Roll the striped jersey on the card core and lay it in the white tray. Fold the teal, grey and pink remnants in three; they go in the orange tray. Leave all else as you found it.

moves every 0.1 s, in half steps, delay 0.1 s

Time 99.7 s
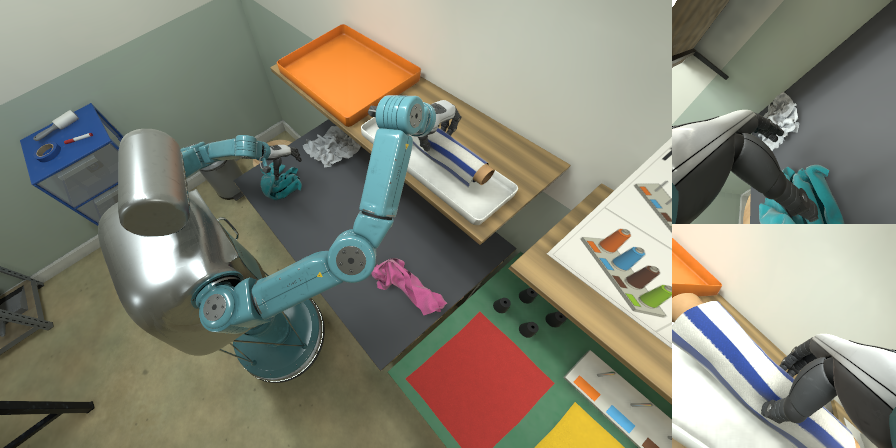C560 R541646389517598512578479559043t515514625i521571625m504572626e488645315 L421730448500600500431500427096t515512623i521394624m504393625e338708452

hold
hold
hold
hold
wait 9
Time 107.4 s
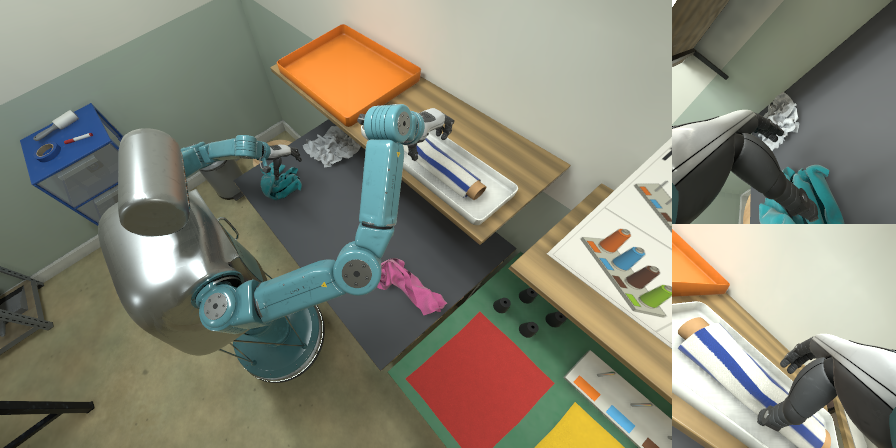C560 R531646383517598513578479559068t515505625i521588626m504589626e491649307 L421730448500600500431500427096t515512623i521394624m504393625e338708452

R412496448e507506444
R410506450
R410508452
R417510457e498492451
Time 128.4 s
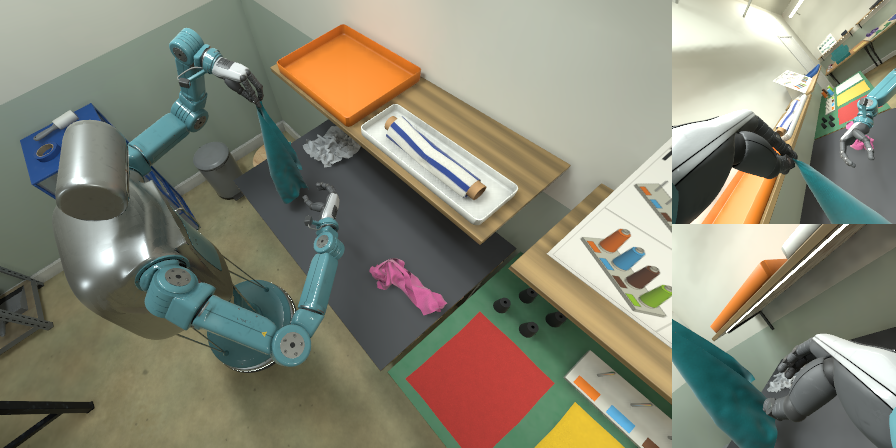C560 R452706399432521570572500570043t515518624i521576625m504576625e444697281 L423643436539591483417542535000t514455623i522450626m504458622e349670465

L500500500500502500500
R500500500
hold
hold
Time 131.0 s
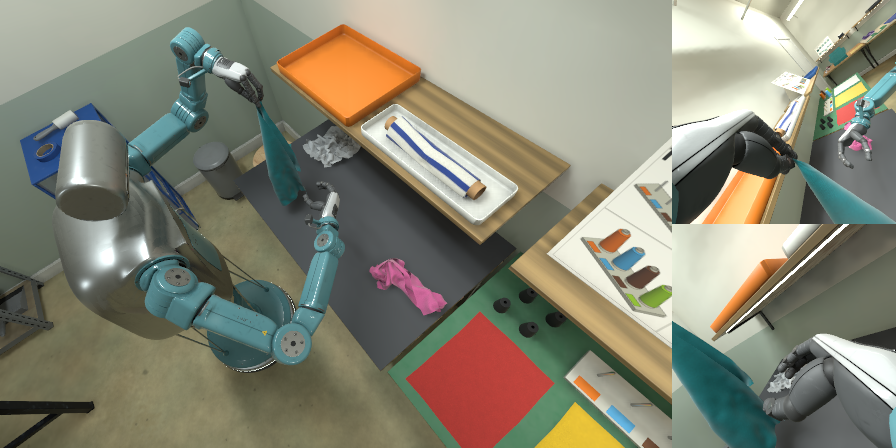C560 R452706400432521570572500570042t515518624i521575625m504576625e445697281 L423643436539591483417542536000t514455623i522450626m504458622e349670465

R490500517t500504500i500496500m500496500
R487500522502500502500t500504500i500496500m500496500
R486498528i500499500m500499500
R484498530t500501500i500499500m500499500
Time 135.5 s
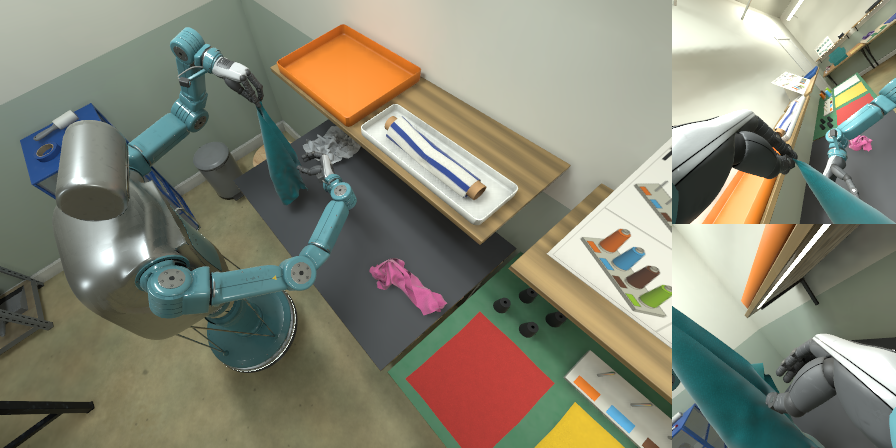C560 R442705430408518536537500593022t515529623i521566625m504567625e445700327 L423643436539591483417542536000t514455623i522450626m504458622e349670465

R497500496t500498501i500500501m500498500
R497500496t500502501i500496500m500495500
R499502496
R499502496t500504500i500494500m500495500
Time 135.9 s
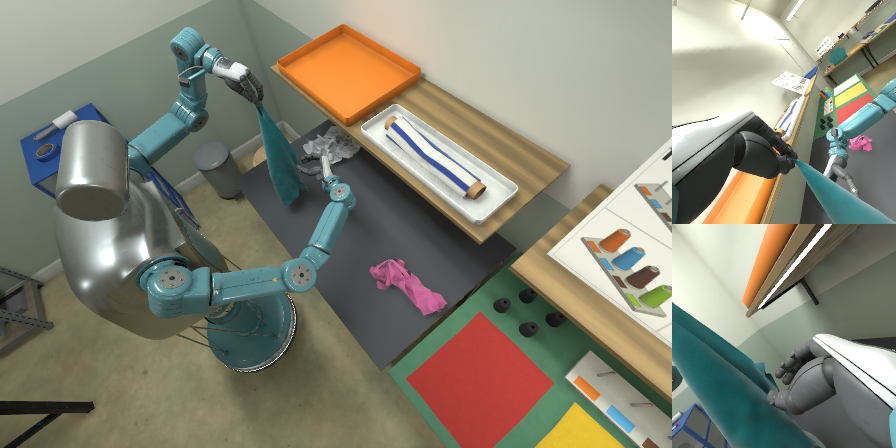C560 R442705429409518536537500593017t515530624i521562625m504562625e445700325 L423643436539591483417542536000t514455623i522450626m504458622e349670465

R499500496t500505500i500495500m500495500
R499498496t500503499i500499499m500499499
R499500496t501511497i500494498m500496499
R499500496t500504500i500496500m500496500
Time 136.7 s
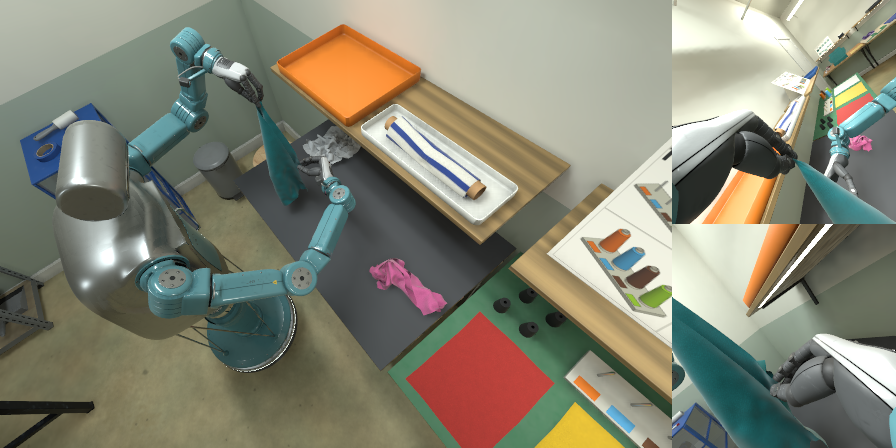C560 R441705428409518536537500593000t515539625i521554626m504553626e445701324 L423643436539591483417542536000t514455623i522450626m504458622e349670465

Rt500506500i500494499m500494500
Rt500507500i500494499
Rt500506499i500495499m500498499
Rt501516494i499488495m500494496
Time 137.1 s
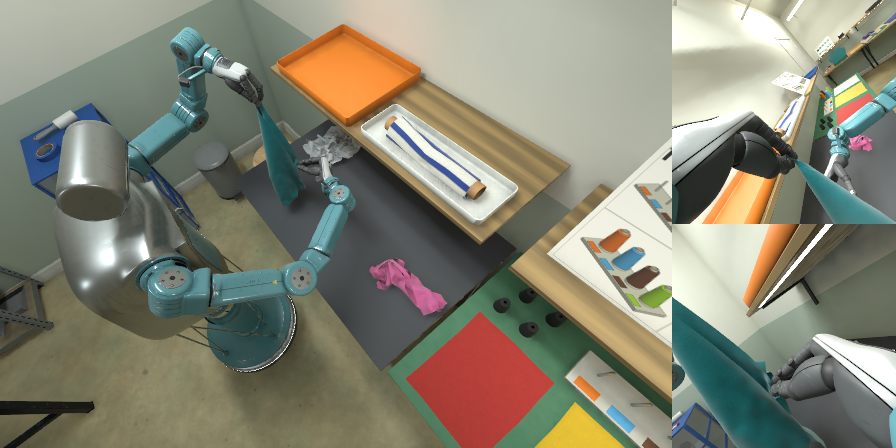C560 R441705428408518536537500593000t515540626i522552626m504549627e445701324 L423643436539591483417542536000t514455623i522450626m504458622e349670465

Rt503527489i497482492m501490494
Rt503532486i496478490m501489494
hold
Ri495481491
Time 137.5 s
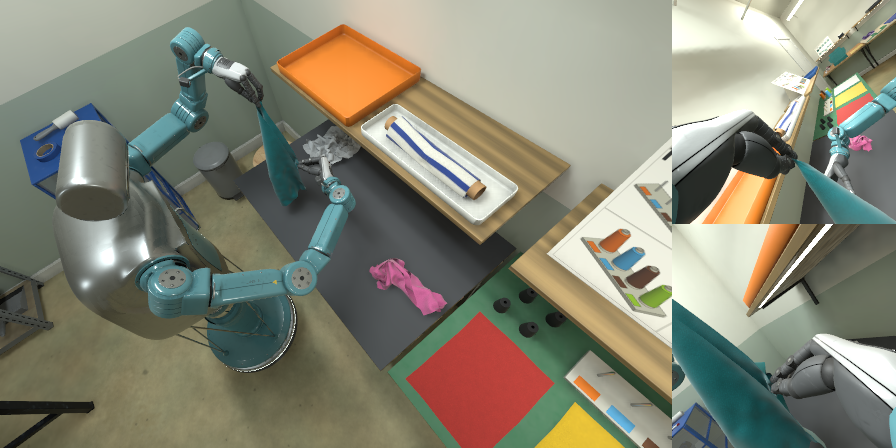C560 R441705428408518536537500593000t515544625i523549625m505548626e445701324 L423643436539591483417542536000t514455623i522450626m504458622e349670465

hold
hold
hold
hold
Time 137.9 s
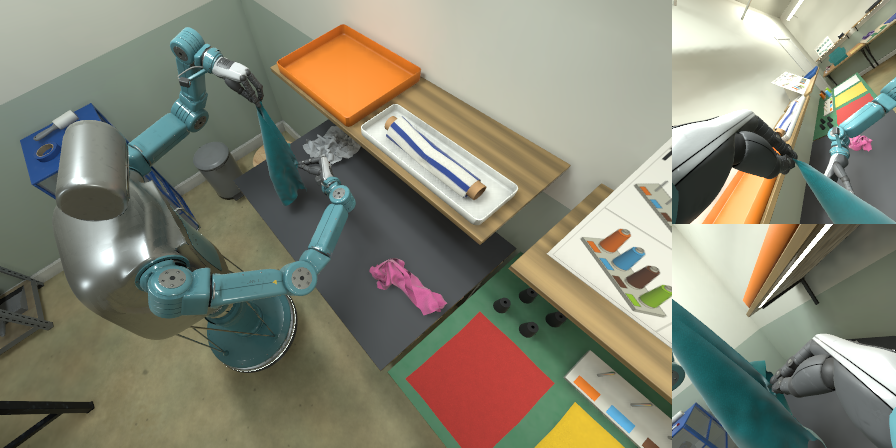C560 R441705428408518536537500593000t515544625i523549625m506549626e445701324 L423643436539591483417542536000t514455623i522450626m504458622e349670465

hold
hold
hold
hold
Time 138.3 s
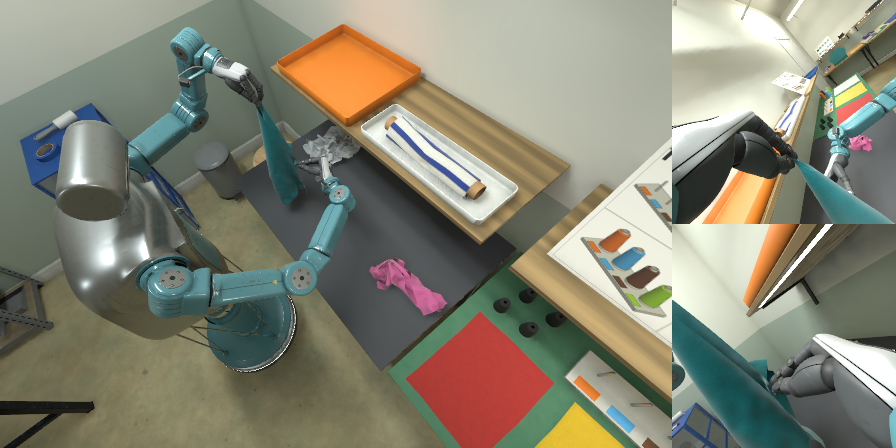C560 R441705428408518536537500593000t515544625i523549625m506549626e445701324 L423643436539591483417542536000t514455623i522450626m504458622e349670465

hold
hold
hold
hold
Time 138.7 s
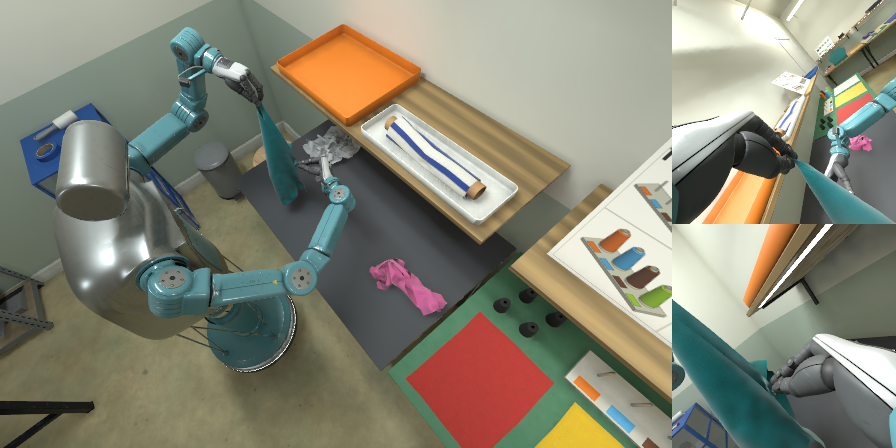C560 R441705428408518536537500593000t515544625i523549625m506549626e445701324 L423643436539591483417542536000t514455623i522450626m504458622e349670465

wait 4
R501498492500502500500
R504498484498506498500
R509496475498510498500
R512492469499512496500
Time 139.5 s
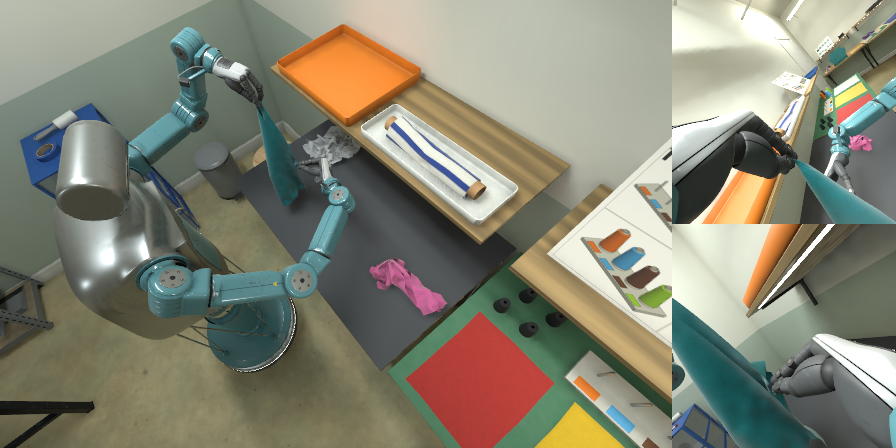C560 R442705426410519539539500592000t515544625i523549625m506549626e446701319 L423643436539591483417543536000t514455623i522450626m504458622e349670465

R513490465497514496500
R513488461497516496500e514484437
R513486461497516496500
R511482461497516494500
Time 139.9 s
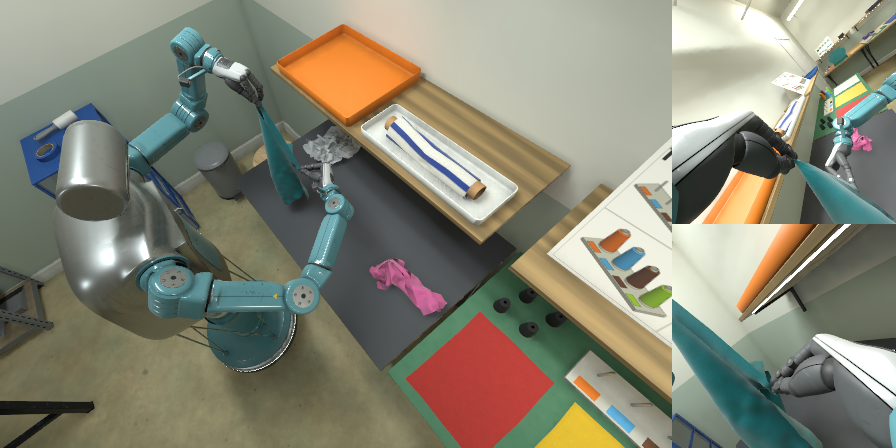C560 R445703419415523548549501587000t515544625i523549625m506549626e449698306 L423643436539590483417543536000t514455623i522450626m504458622e350671465

R509482463497516494500
R509482463497516494500
R509480463495516495500
R509478463495516495500
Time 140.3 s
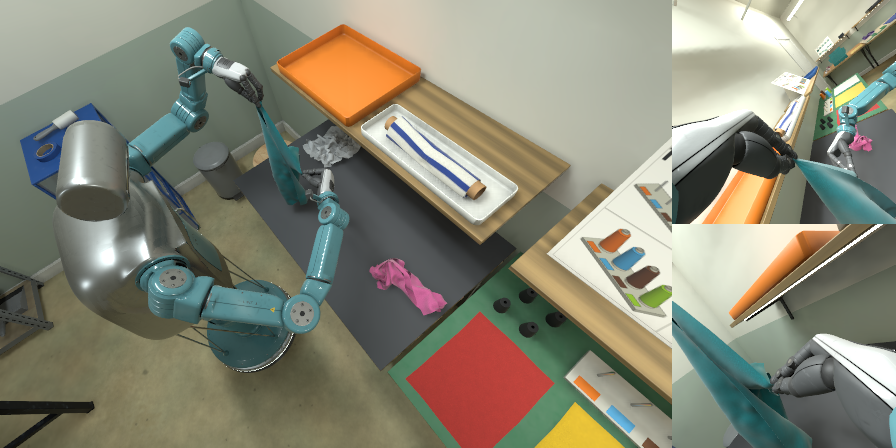C560 R448700411423528557559500580000t515544625i522549625m506548626e450693294 L423643436539590483417543536000t514455623i522450626m504458622e350670465

R509476465495516495500
R507474465495516493500
R504474468495514493500
R504476472495512495500
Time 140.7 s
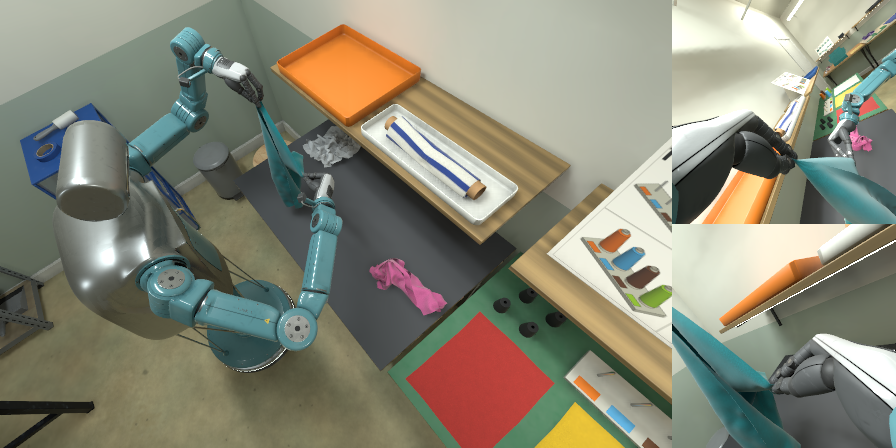C560 R450694404432534565569500573000t515544625i522549625m506548626e451684284 L423643436539591483417543536000t514455623i522450626m504458622e350670465

R503482478496510497500
R502486484498508498500
hold
hold
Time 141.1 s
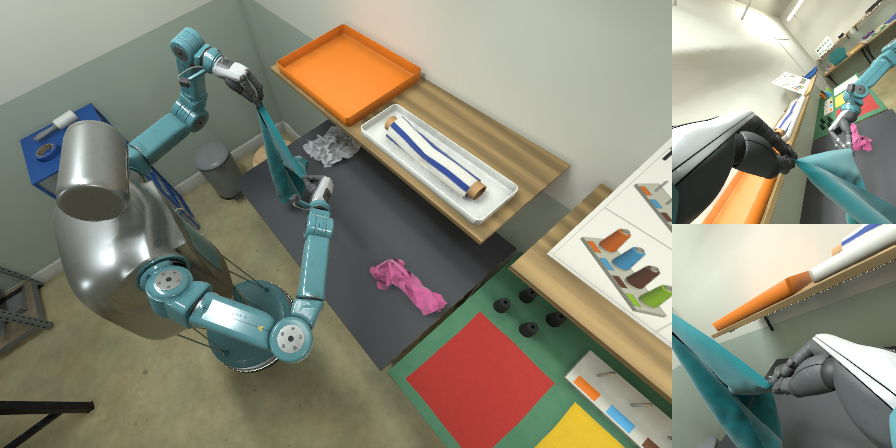C560 R451691400437537568574500568000t515544625i522549625m506548626e450679279 L423643436539591483417543536000t514455623i522450626m504458622e350670465

hold
hold
hold
hold
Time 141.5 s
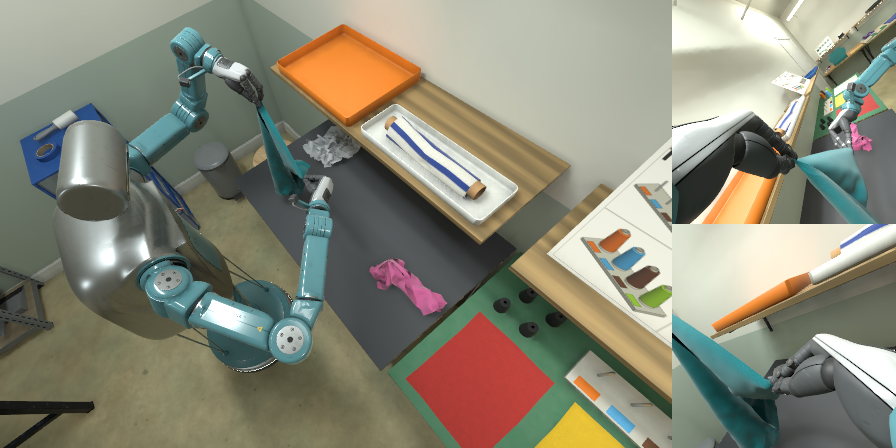C560 R451691400437537568574500568000t515544625i522549625m506548626e450680279 L423643436539591483417542536000t514455623i522450626m504458622e350670465

hold
hold
hold
hold
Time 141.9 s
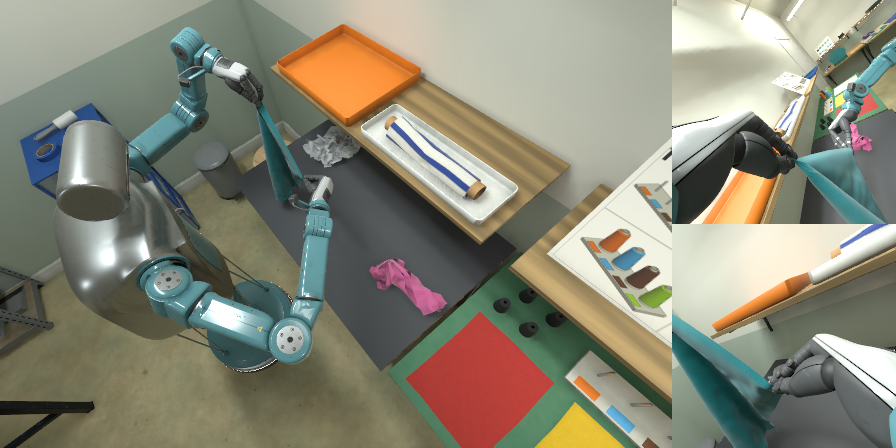C560 R451691400437537568573500568000t515544625i522549625m506548626e450680279 L423643436539591483417542536000t514455623i522450626m504458622e350670465

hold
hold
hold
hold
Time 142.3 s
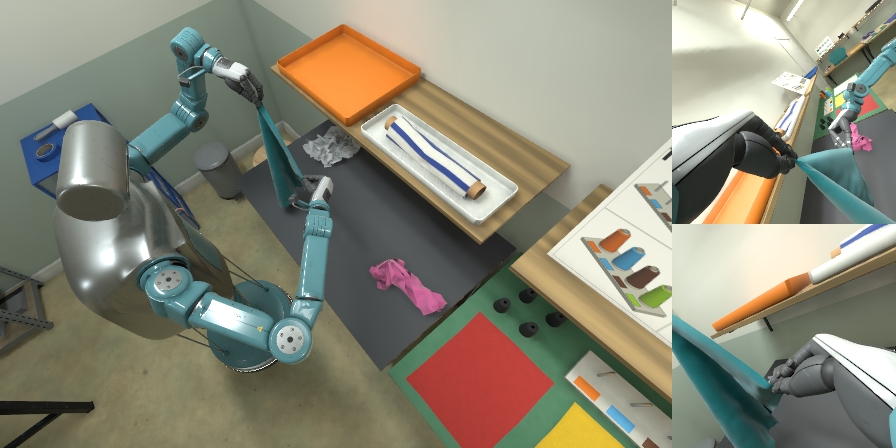C560 R451691400437537568573500568000t515544625i522549625m506548626e450680279 L423643436539591483417542536000t514455623i522450626m504458622e350670465

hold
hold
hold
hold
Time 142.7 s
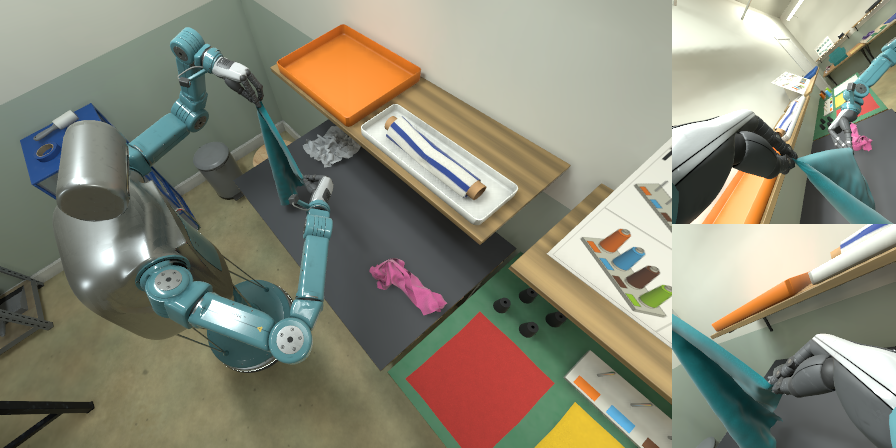C560 R451691400437537568573500568000t515544625i522549625m506548626e450680279 L423643436539591483417542536000t514455623i522450626m504458622e350670465

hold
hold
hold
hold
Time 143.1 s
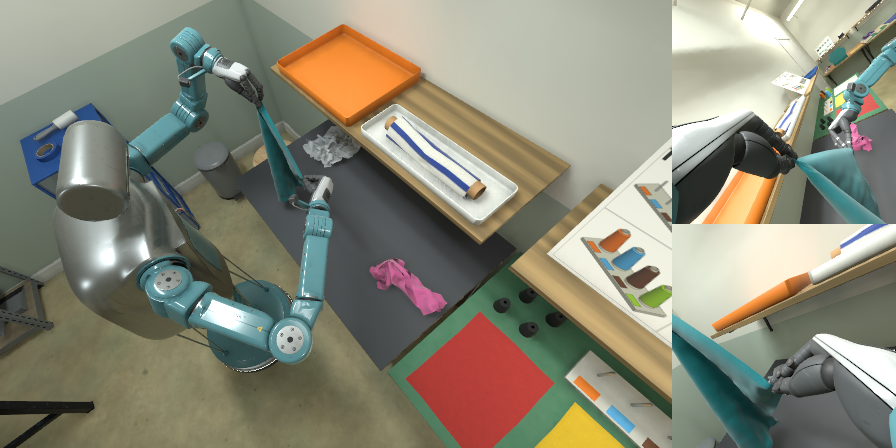C560 R451691400437537568573500568000t515544625i522549625m506548626e450680279 L423643436539591483417542536000t514455623i522450626m504458622e350670465

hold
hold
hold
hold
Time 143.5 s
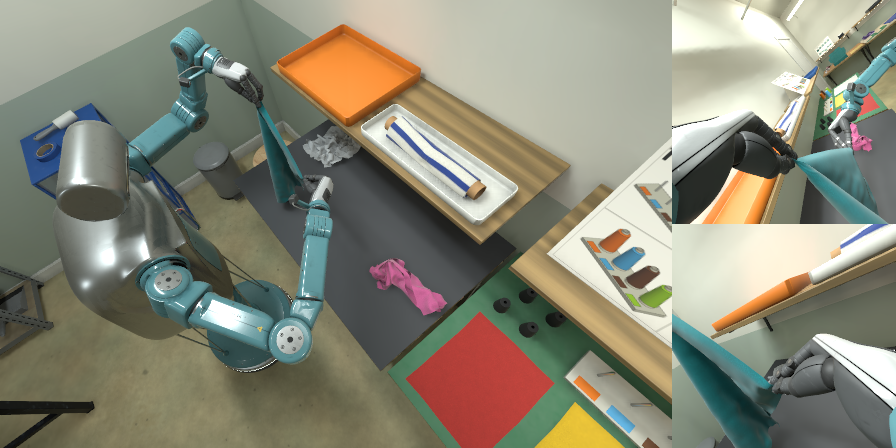C560 R451691400437537568573500568000t515544625i522549625m506548626e450680279 L423643436539591483417542536000t514455623i522450626m504458622e350670465

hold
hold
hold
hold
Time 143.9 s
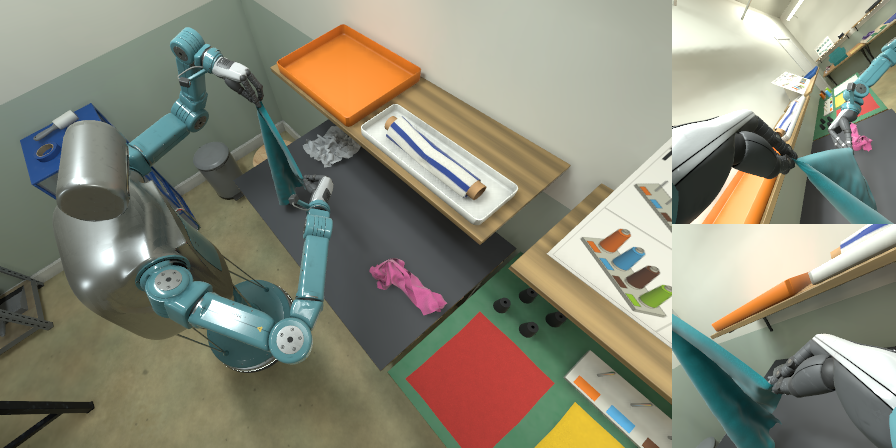C560 R451691400437537568573500568000t515544625i522549625m506548626e450680279 L423643436539591483417542536000t514455623i522450626m504458622e350670465

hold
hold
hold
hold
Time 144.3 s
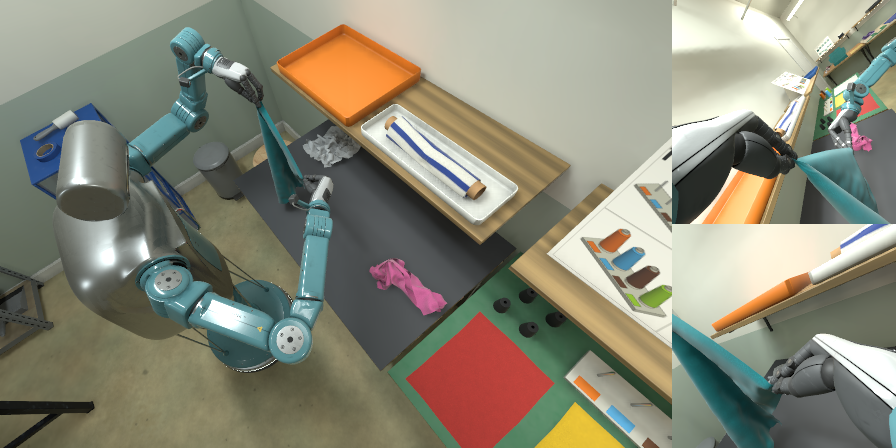C560 R451691400437537568573500568000t515544625i522549625m506548626e450680279 L423643436539591483417542536000t514455623i522450626m504458622e350670465

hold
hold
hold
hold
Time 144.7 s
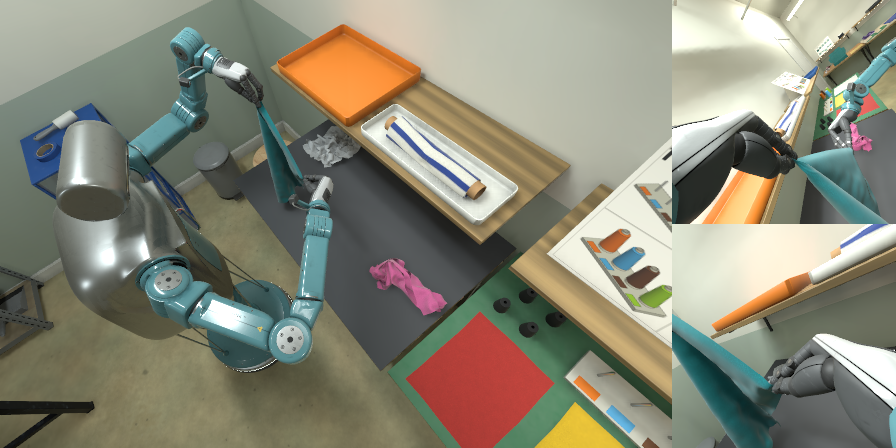C560 R451691400437537568573500568000t515544625i522549625m506548626e450680279 L423643436539591483417542536000t514455623i522450626m504458622e350670465

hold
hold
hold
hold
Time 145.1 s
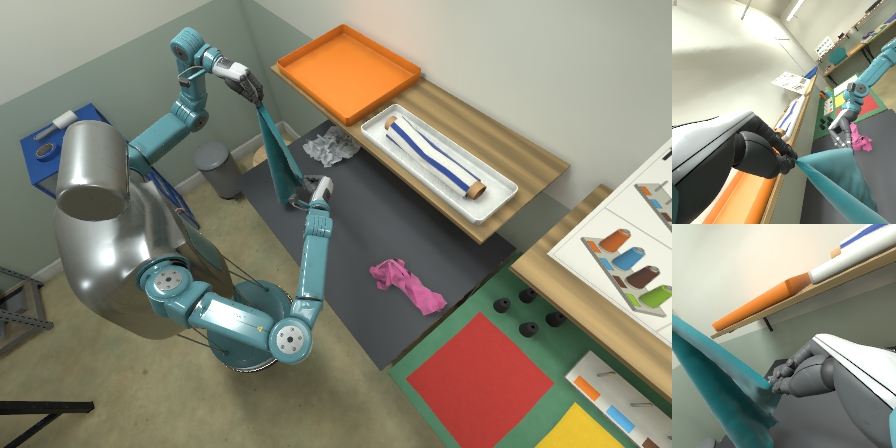C560 R451691400437537568573500568000t515544625i522549625m506548626e450680279 L423643436539591483417542536000t514455623i522450626m504458622e350670465

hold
R501490494497500496500 L498500502500498500500
R502480486495502491500 L494502503502496502500
R503470478492502487500 L491506505502494502500
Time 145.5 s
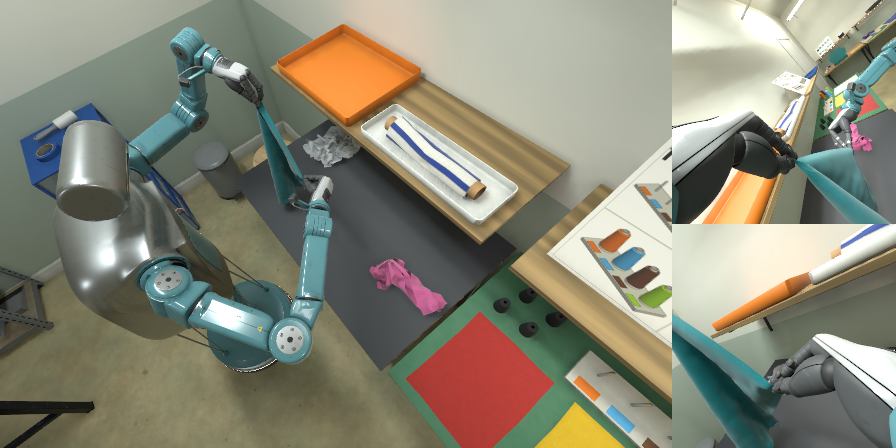C560 R451690399438539568574499568000t515544625i522549625m506548626e450678278 L423643436539591483416542535000t514455623i522450626m504458622e349670465

R502462472490500485500 L489508507502492502500
R500452472488500482500 L485510510501488504500
R499448474487502480500 L483510510501488504500
R497448477485502478500e499460492 L483510510501488504500
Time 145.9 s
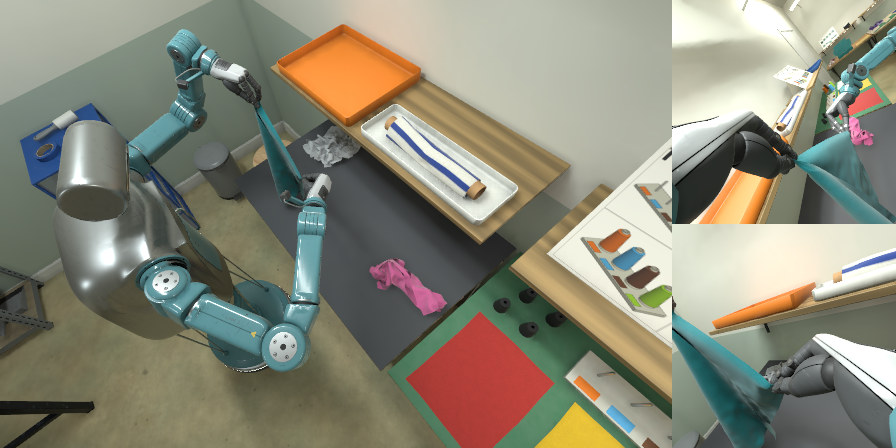C560 R451682394444551565574496567000t515544625i522549625m506548626e449671275 L420645437538592487413540530000t514455623i522450626m504458622e346671467

R492450483485500476500 L481512509499488506500
R489450490487500474500 L481514509495488507500
R486450496487500474500 L480514511489486509500
R486450498486498472500 L478514511487486510500
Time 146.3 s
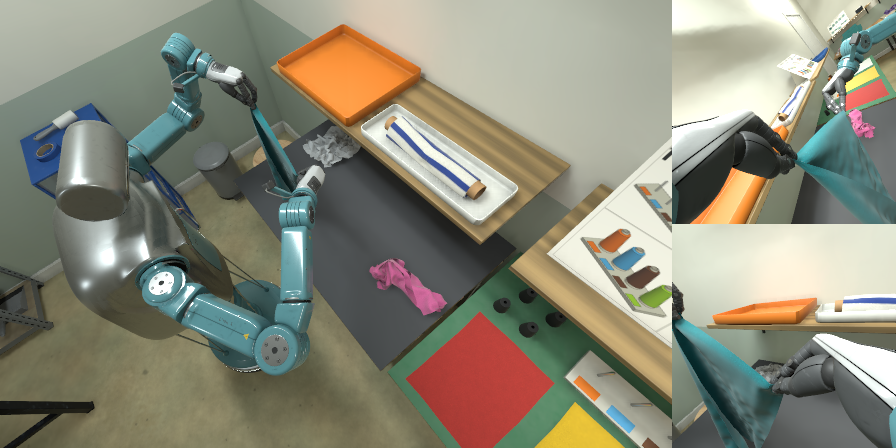C560 R450671390455566560573489567000t515544625i522549625m506548626e450664275 L416648439535593488409537521000t514455623i522450626m504458622e343673469

R486452498486498472500 L479514509487486510500
R486452498486500472500 L477516509485486510500
R486454500486500472500 L477516509485484510500
R485458504487498474500 L477516507487486510500
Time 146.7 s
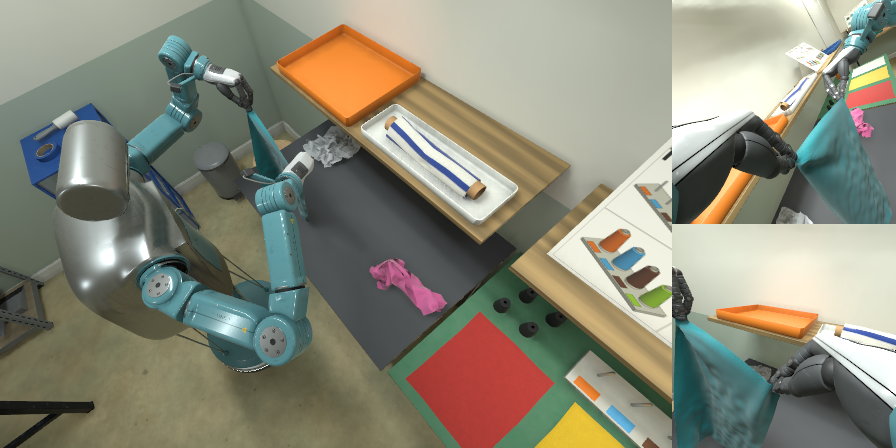C560 R448662389470580553570481569000t515545625i522549625m506548626e452658281 L411651441530594481405532507000t514455623i522450626m504458622e339675470

R487464504489498476500 L479514505489488509500
R490472503491500481500 L483512504491492507500
R492480503494500487500 L487508504493494505500
R496490503497500494500
